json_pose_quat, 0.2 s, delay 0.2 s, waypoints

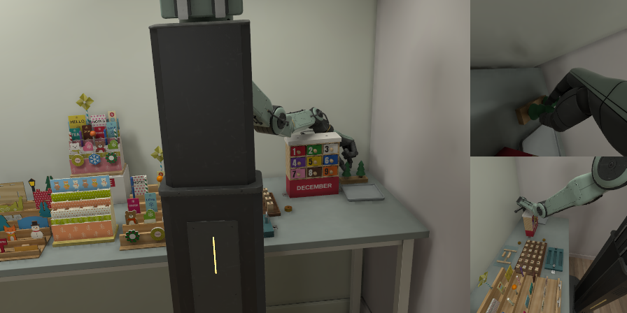R 619 -512 78, -34 -25 -91, 59 -81 0, 5, tips 20 39 149, 21 75 150, 8 52 89, -13 48 80. Base. Camera -1219 -98 781, 94 3 -33, 1 -100 -5
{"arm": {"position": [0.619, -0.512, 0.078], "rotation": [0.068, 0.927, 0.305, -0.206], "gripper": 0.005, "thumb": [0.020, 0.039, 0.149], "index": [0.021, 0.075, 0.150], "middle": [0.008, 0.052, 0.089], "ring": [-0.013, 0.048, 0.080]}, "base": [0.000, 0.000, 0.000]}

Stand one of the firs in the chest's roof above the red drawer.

{"arm": {"position": [0.619, -0.511, 0.099], "rotation": [0.066, 0.926, 0.309, -0.207], "gripper": 0.000, "thumb": [0.021, 0.052, 0.145], "index": [0.023, 0.063, 0.146], "middle": [0.008, 0.052, 0.083], "ring": [-0.013, 0.048, 0.074]}}
